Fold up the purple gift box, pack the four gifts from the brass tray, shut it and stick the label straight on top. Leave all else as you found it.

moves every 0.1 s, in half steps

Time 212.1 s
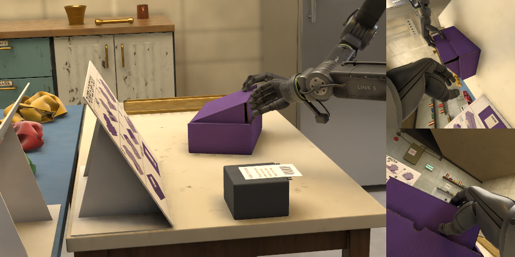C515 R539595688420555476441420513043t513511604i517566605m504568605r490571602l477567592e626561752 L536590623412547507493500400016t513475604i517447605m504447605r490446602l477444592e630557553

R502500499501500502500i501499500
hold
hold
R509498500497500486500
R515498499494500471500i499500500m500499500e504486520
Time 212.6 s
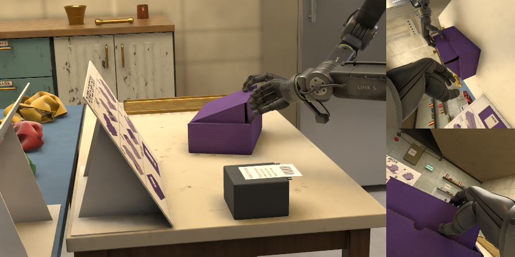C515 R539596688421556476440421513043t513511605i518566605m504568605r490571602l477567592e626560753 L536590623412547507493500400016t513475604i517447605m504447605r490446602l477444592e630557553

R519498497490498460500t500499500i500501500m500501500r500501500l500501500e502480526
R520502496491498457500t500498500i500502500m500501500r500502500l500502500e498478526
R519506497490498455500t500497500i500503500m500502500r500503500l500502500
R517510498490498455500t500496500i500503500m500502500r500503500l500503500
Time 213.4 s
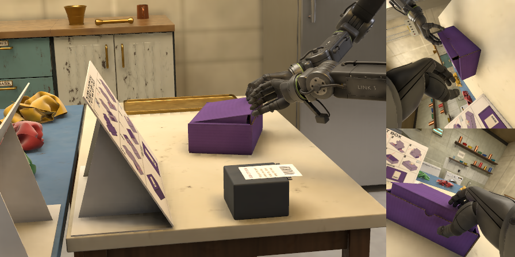C515 R544600687454583468411458518057t512505605i518573605m504576605r490578602l477576591e624555758 L536590623412546507493500400016t513475604i517447605m504447605r490446602l477444592e630557553

R503522501495500478500m499499500
R503520501497500481500m499498500r499499500
Rr499498501
hold
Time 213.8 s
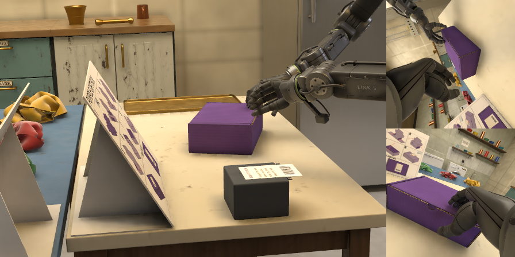C515 R545603686463586466407468519057t513505605i518573605m503576605r490579602l478574592e622554759 L536590623412547507493500400016t513475604i517447605m504447605r490446602l477444592e630557553

Rm500498500r499497501
Rm500499500r499496500
hold
Rr499495500
R504486500 L508500489506496499500t500505500i500495500m500494500r500495500l500495500
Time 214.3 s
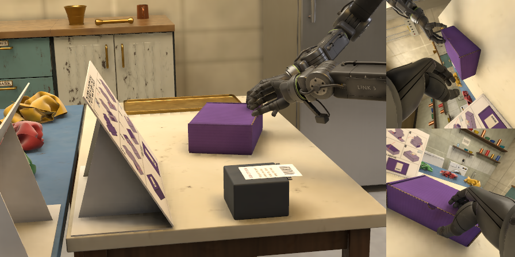C515 R545604686464587466407469519056t513505605i518573605m503574605r489578602l478574592e622554759 L536590622412547507493500400016t513475604i517447605m504447605r490446602l477444592e630557553

R509458500e492482515 L517500473520488499500
R505436502503498501500t500505500i500494500m500495500r500495500l499495500e487470523 L526500455530480500500
R496430505506492499500r501495500 L532500445537476501500
R474444511512484496500i500494500m500495500r501495500l499495500 L532500440539474502500
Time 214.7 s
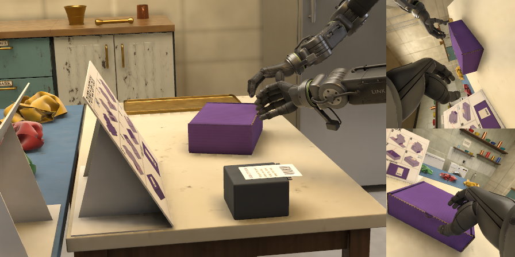C515 R546595687464587467407469518049t513508605i518569605m503570605r489572602l477570592e620550762 L539590616411546505502515401026t513480604i517442606m504441605r490441602l477440592e634551548

R450464517518474495500t500504500i500495500m500495500r500495500l500495500 L532502440539474502500
R432478525524468494500t500504500i500495500m500495500r500495500l500495500 L530502441539472502500
R424484527526464493500t500504500i500495500m500495500r500495500l500495500 L531502443539474502500
R423486529526464493500t500504500i500495500m500496500r500495500l500495500e428424504 L533502442539474502500
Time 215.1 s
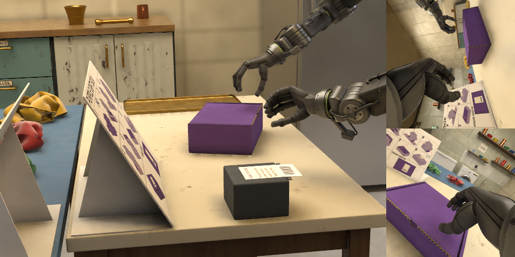C515 R534591691474593474404472494038t513513605i518562605m503564605r490565602l477563592e611541764 L545591605411545502518540410026t513480604i517442606m504441605r490441602l477440592e636542541

R424486527526462493500t500504500i500495500m500496500r500495500l500495500 L535500441539474502500
R423486529528462492500t500504500i500496500m500496500r500495500l500495500 L535500441538474503500
R423486529528462492500t500504500i500496500m500496500r500495500l500495500 L533500442538474503500e523484497
R425484528528464492500t500505500i500496500m500496500r500495500l500495500 L533504442539474502500e523490501
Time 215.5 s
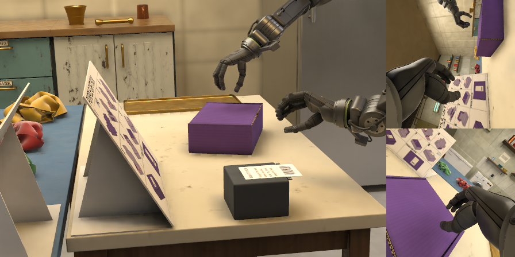C515 R521589696483597484407479469028t513518605i518557605m503559605r490559602l477557592e599526763 L550591595410544499530559425026t513480604i517442606m504441605r490441602l477440592e639537539

R425486526526464493500t500505500i500496500m500496500r500495500l500495500 L533510442539474502500e525498505
R438486524522472495500t500505500i500496500m500496500r500495500l500495500 L533516442539474502500e528506510
R461488516t500505500i500496500m500496500r500495500l500495500 L531518443539474502500e527510513
Rt500505500i500496500m500496500r500495500l500495500 L533520442539472502500
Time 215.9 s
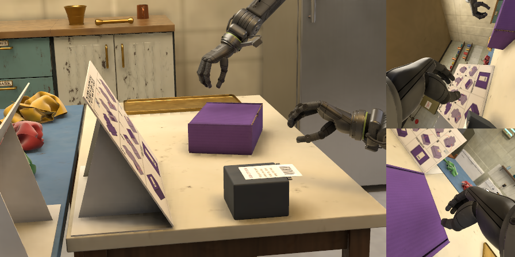C515 R511588699488599493413486453017t513523605i518552605m503554605r490553602l477551592e587512756 L555593585410544496539575446026t513480604i517442606m504441605r490441602l477440592e643537540

Rt500505500i500495500m500496500r500495500l500495500 L534520444538472500500
Rt500505500i500495500m500496500r500495500l500495500 L534520444538472500500
Rt500505500i500495500m500496500r500495500l500495500 L532518445539474502500
Rt500505500i500495500m500496500r500495500 L531518443539474502500
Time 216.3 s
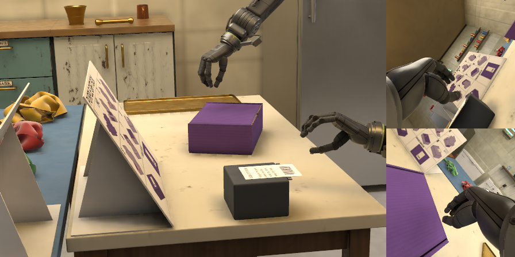C515 R511588700488599493413486453006t513529605i518547605m503549605r490547602l477545592e587511756 L561596575411545492545585472026t513480604i517442606m504441605r490441602l477440592e648538543

Rt500505500i500495500m500496500r500494500 L533520442539474502500
Rt500505500i500496500m500495500 L533520442538474500500
Rt500505500m500495501 L533520442539474502500
Rm500497500 L513522452532478501500
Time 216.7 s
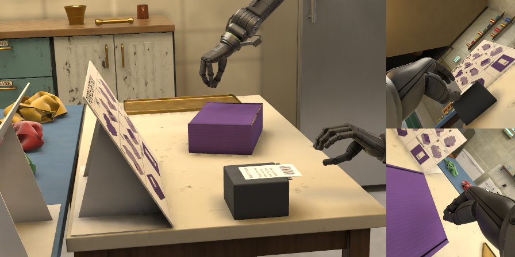C515 R511588699488599493413486453000t513534605i518543606m503544606r490542602l477544592e587511756 L566600565412546490547588499026t513480604i517442606m504441605r490441602l477440592e652540546

Rt500507498i499496498 L482530466
Rt500508497i499495498m500499499 L464530483509492500500
Rt501508497m500499499
Rt501505499i500496499 L488508499
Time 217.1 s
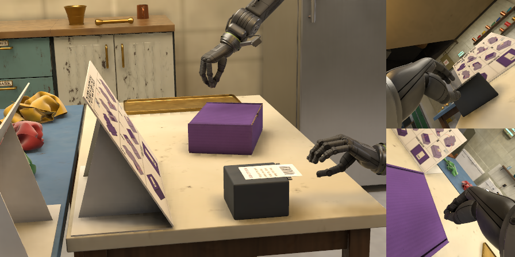C515 R511588699488599494413486453000t512536604i517544606m503543605r490542602l477544592e587511756 L561604561412547489546588506026t513480604i517442606m504441605r490441602l477440592e650545548

Rt501505499
hold
Rt501503499i500496499
hold
hold
Ri499497499
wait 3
Rt501504499
hold
hold
Ri500498499
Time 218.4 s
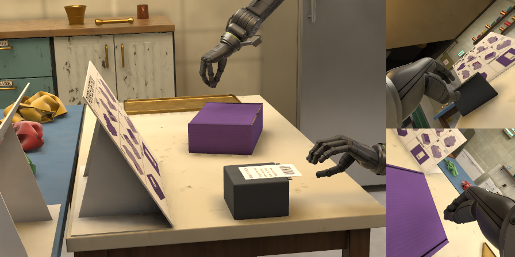C515 R511588699488599494413486453000t512535605i518543606m503543605r490542602l477544592e587511756 L561604561413547488547588506026t513480604i517442606m504441605r490441602l477440592e650545548

Rt500503498
hold
hold
Rt501506498i500499499
L501500502
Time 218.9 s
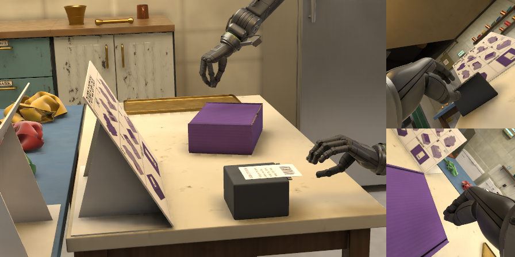C515 R511588699488599493413486453000t511534604i518541605m503542604r490542602l477544592e587511756 L561604561413547488547588506026t513480604i517442606m504441605r490441602l477440592e650545548

L486500498
L466502495e473510496
L452502494
L449502493t500498500i500502500m500501500r500502500l500502500
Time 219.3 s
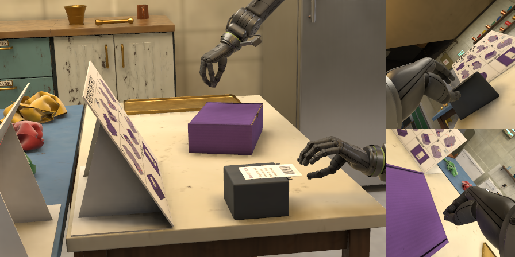C515 R511588699488599494413486453000t511535604i518541605m503542604r490542602l477544592e587511756 L555605560413547488547588506026t513480604i517442606m504441605r490441602l477440592e647546548

L457500495t500495500i500506500m500505500r500505500l500505500
Rt501505498 L466498495r500505500
L480500497t500496500i500506500m500505500r500506500l500505500
L490498498t500496500i500506500m500505500r500506500l500505500
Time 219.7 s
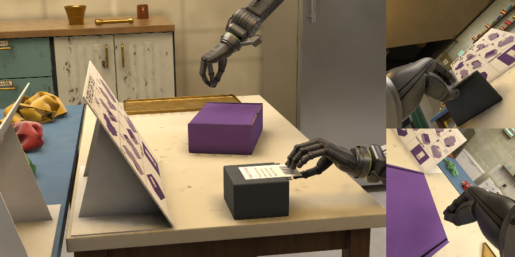C515 R511588699488599494413486453000t511535604i518541605m503542604r490542602l477544592e587511756 L549605560413547488547588506015t513475604i517448606m504447605r490447602l477445592e643548548

Lt500496500i500506500m500505500r500506500l500505500
Lt500496500i500506500m500505500r500506500l500505500
Ri501500500 Lt500496500i500507500m500505500r500506500l500505500
Lt500496500m500505500r500506500l500505500
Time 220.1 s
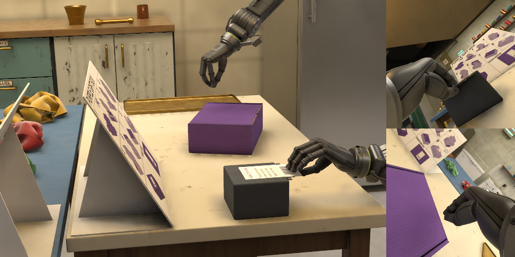C515 R511588699488599494413486453000t511535604i518541605m503542604r490542602l477544592e587511756 L549605560413547488547588506004t513470604i518455606m504453605r490455603l477452592e643549548

Lt500496500m500505500l500505500
Lt500499500m500500499r500504499l500505500
Lt500494498i500505498m500500499r500504499l500505500
Lt501490496i499508497m500501498r500502499
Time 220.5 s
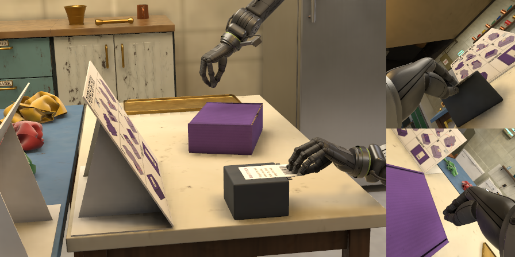C515 R511588699488599493413486453000t512535604i519541605m503542604r490542602l477544592e587511756 L549605560413547488547588506001t513469605i518456606m504455605r489458603l476458592e643549548

L503496501t501488495i499508497m500502499
L503484501t501489496r501503499
L503468501i499509497m500502500l501501500
L505452502
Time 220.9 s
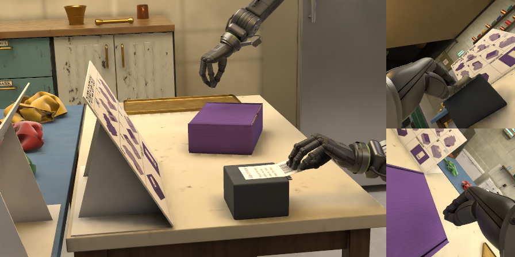C515 R511588699488599493413486453000t512535604i519541605m503542604r490542602l477544592e587511756 L549602560413547488547588506000t513466603i517457606m504456604r490459602l477459592e644547547

L513438502
L518426504i500508497m500502499
L517422511
L511428530499502503500e518458482
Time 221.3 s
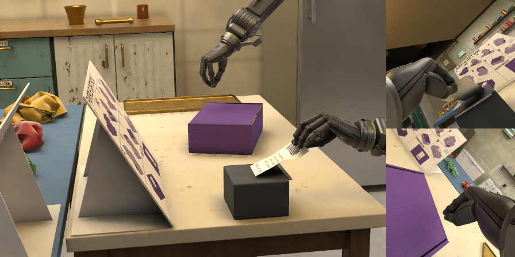C515 R511588699488599493413486453000t512535604i519541605m503542604r490542602l477544592e587511756 L552590561413548488547588506000t513466603i518459605m503456605r490461602l477460592e648539543

L503442557499506503500e510482493
L491462591500508504500e500516509
L483478613500510504500
Ri499499499 L478484627500510504500
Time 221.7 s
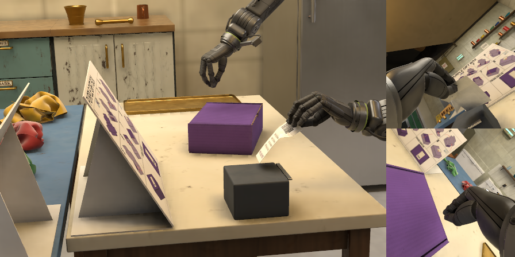C515 R511588699488599494413486453000t512535604i519541605m503542604r490542602l477544592e587511756 L550584573412546491546589505000t513466603i518459605m503456605r490461602l477460592e649540544

L477488632500512504500
L476488635500512504500
L476490635500514504500i499506497m500503498
L476494635502514504500e473572560
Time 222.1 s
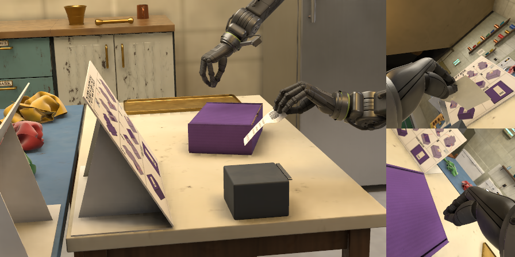C515 R511588699488599494413486453000t511535604i518541605m503542604r490542602l477544592e587511756 L546582595410544496544590502000t513466603i518458605m503456604r490461602l477460592e648552554

L475496633502514504500e468570564
L475498633502514504500e465568570
Ri501500500 L475500633500514504500e464564578
L476500635500514504500e462560583
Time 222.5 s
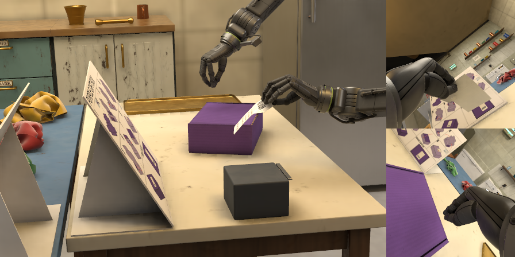C515 R511588700488599494413486453000t511535604i519541605m503542604r490542602l477544592e587511756 L541582621409542503542591499000t513466603i517458605m503456604r490461602l477460592e643564566

L476498635499514503500e460554587
L476498635499514503500e458548588
Ri499500500 L476500635499512503500e454542589
L476502635502512504500
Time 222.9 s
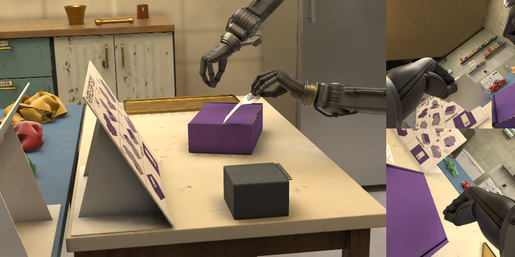C515 R511588700488599493413486453000t511535604i519541605m503542604r490542602l477544592e587511756 L536582644409540509540592496000t513466603i517458605m503456604r490461602l477460592e636573581

L475502633501514502500
L475500633501514502500t502493498m500504498
L475500633499514503500
L476500635499512503500
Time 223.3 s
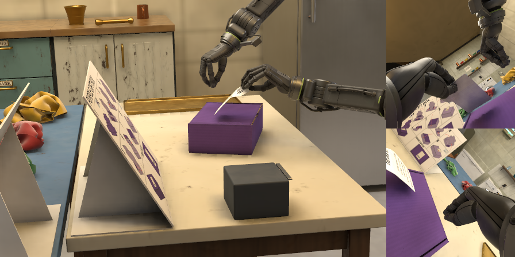C515 R511588700488599493413486453000t511535604i518542605m503542604r490542602l477544592e587511756 L531582666409538515538592494000t513466603i517458605m503457604r490461602l477460592e628577597

L479500619499512503500
L489500578501508502500
L496500536
hold
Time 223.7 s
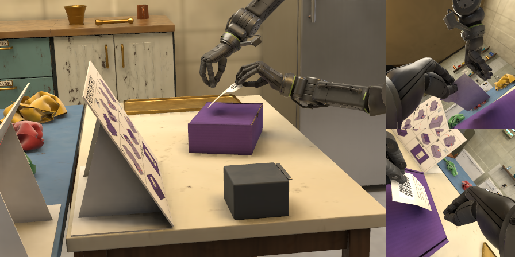C515 R511588700488599493413486453000t511535604i518542605m503542604r490542602l477544592e587511756 L529583679409537518536593492000t513466603i517458605m503457604r490461602l477460592e621578608

hold
hold
hold
hold
hold
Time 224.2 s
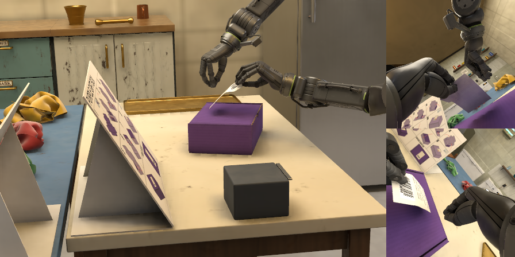C515 R511588700488599493413486453000t511535604i518542605m503542604r490542602l477544592e587511756 L529583679409537519537593492000t513466603i517458605m503457604r490461602l477460592e621578608

L501500497
hold
hold
L501498497
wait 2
L500520496500498500500
L499540494
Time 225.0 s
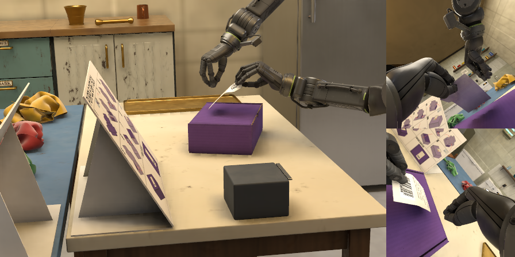C515 R511588700488599493413486453000t511535604i518542605m503542604r490542602l477544592e587511756 L529583679409538519537593492000t513466603i517458605m503457604r490461602l477460592e621578608

L503554494500498500500
L508556494500498500500
L513552495e487500500
L518548495t500493498i500507498m501504498e488500499
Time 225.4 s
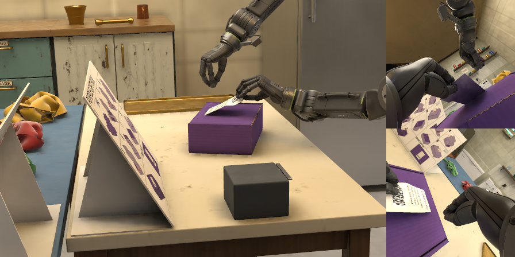C515 R511588700488599493413486453000t511535604i518542605m503542604r490542602l477544592e587511756 L529592678409537518537593493000t513466603i517458605m503457604r490461602l477460592e619578608

L518542495
L516536496
L512524496
hold
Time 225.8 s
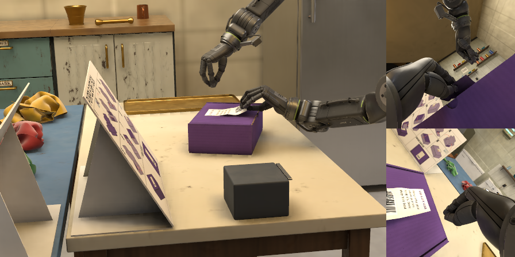C515 R511588700488599493413486453000t511535604i518542605m503542604r490542602l477544592e587511756 L532599678409537517537593493000t513467604i518458605m504457604r490460602l477460592e618578608

hold
hold
hold
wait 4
Lt501491497
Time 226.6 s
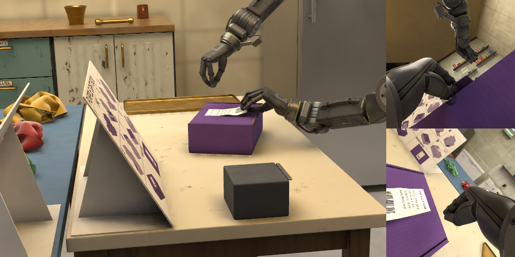C515 R511588700488599493413486453000t511535604i518542605m503542604r490542602l477544592e587511756 L532600678409538517537593493000t513467604i518458605m504458604r490460602l477460592e618578608

hold
hold
R500516466 L503498496500502500500
R500534435500498500500 L502498495500504500500
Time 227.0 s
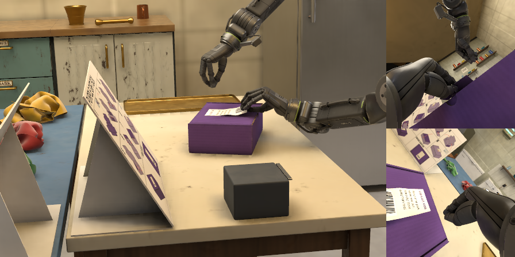C515 R511588699488599493413486453000t511535604i518542605m503542604r490542602l477544592e586512755 L532600678409538518537593493000t513467604i518458605m504458604r490460602l477460592e618578608

R500548414 L501500493500506500500
R499552412 L501500493
R500550428
R503544446 L501498497500502500500
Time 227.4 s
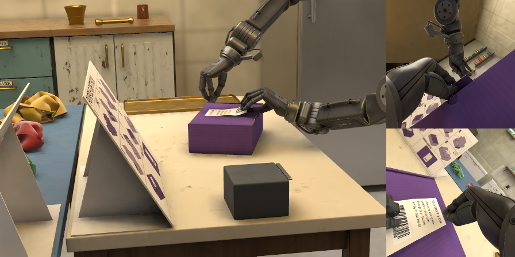C515 R511597685488599493413487452000t511535604i518542605m503543604r490542602l477544592e583522746 L532600677410538520537593492000t513467604i518458605m504458604r490460602l477460592e618578606

R504538469
R503530485
R502518495
R504512498t501506498i500498499
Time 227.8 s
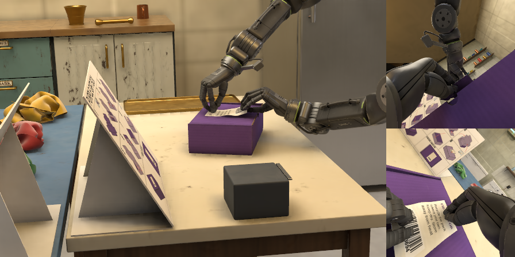C515 R511602681488599493413486452000t511536603i518542605m503543605r490542602l477544592e582526743 L532600677410538520537593491000t513467604i518458605m504458604r490461602l477460592e617578606

R502510499t502510497i499495498m501498499
Rt502511496m501497499
hold
Ri500496498m500497499
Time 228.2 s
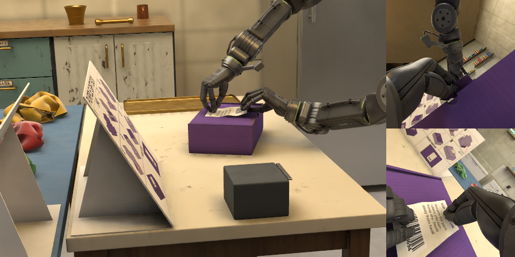C515 R511602681488599493413486452000t510537603i518540605m504543605r490542602l477544592e582527742 L532600677410538520537593491000t513467604i518458605m504458603r490461602l477460592e617578606

Lt501496499i500503499m500501499
Rt503511496 Lt501500500i500499500m500501500
Lt500501500m500499500r500499500l500499500
Lt500502500i500498501m500498500r500498500l500498500
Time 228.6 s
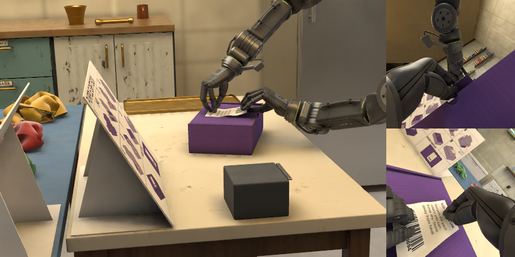C515 R511602681488599493413486452000t510537603i519539604m503543605r490542602l477544592e582527742 L532600677410538520537593491000t513469605i518458605m504458604r490461602l477460592e617578606

Lt500502500i500496501m500497500r500497500l500497500
Rt503512497i498496499 Lt500502500i500492502m500496501r500496500l500496500
Lt500507500i500488501m500493501r500491500l499488501
Rt503509498i499497499m500498499 Lt500508500i500488501m500493501r500493500l500490500
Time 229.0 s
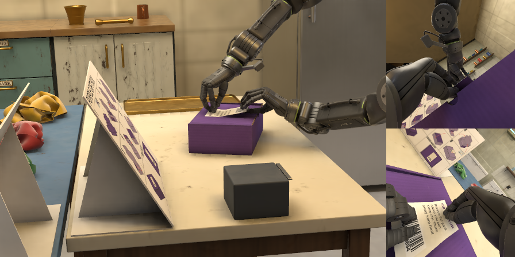C515 R511602681488599493413486452000t510538604i518541605m503543605r490542602l477544592e582527742 L532600677410538520537593491007t513472605i518453607m504453604r490456602l477454592e617578606

Rt503506498i499496499m500498499 Lt500507500i500494499r500492500
Rt503505498 Lt500505500m500497501r500494501l500496499
Rt502504499i499497499 Lt500505500i500500499
Ri500497499 Ll500498500
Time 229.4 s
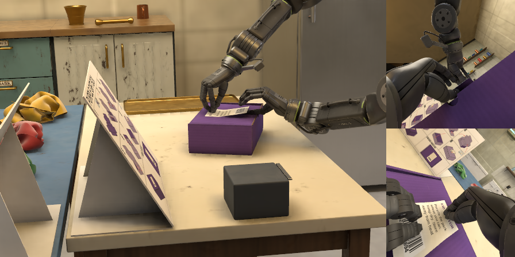C515 R511602681488599493413486452000t510538604i518542605m503544605r490542602l477544592e582527742 L532600677410538520537593491016t513476604i518447606m504448605r490447602l477446592e617578606

Rt503506498i500496499 Lt499505500
Rt503505498i500496499
Ri499497499 Lt499506500
Ri499497499
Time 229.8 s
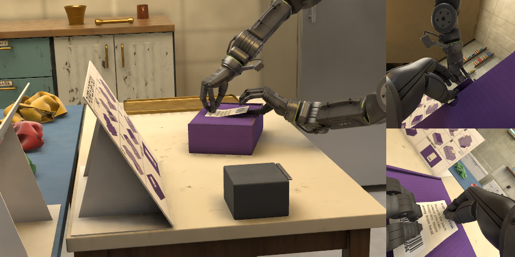C515 R511602681488599493413486452000t511538604i518542606m503544605r490542602l477544592e582527742 L532600677410538520537593491016t513475604i518447605m504447605r490446603l477445592e617578606

Rt503508498i499495498
Rt503509497i499494498m500497499 Lt499507501
Rt503508497 L504502498
Rt503506498i499495498 L512500496
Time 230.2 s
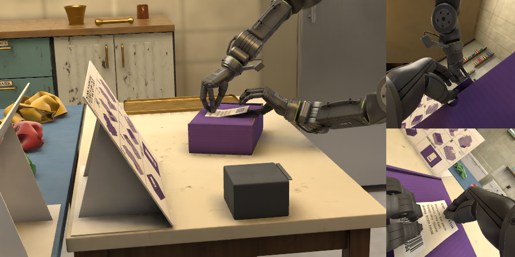C515 R511602681488599493413486452000t510538604i518542605m503543605r490542602l477544592e582527742 L532599677410538520537593491016t513476604i518447605m504447605r490446603l477445592e617578606

Rt503505498i500496498m501498499 L523498492
L539494488t499506502
L552492486t499510501i500496500m500495500r500496500l500496500
Rt503507498i499497499 L559488476t500514500i500490500m500490500r500491500l500490500
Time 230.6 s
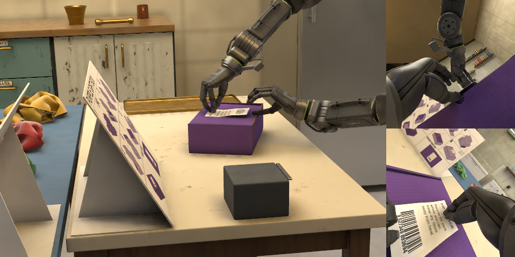C515 R511602681488599493413486452000t510538604i518541605m504544605r490542602l477544592e582527742 L539598675410538521537592491025t512483605i518445605m504445605r490444603l477443592e622578603

Ri499497499m500497499 L558484460t500518498i500486500m500486500r500489500l500489500
Rt503508498i499496499 L551478433t501511499r500490500l500491500
L540474409t501500500r500493499l500494500e540482409
Rt503506498i500496499 L534470392t500494501e535474396
